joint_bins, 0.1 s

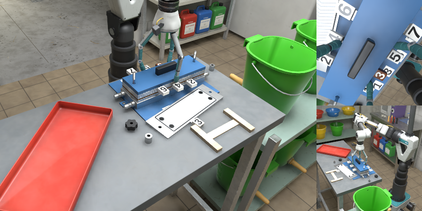R joints 125 59 -110 135 105 -84 -99, 450 -215 71, 0 0 -100, -99 16 0, 116, tips 0 -69 200, 54 32 200, -52 32 200. Torso joints 285. Base. Camera 987 -841 587, -51 58 -63, 72 69 7

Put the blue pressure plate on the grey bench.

128 128 128 128 128 128 128 148 128 127 128 128 128 128 130 127 128 128 128 128 128
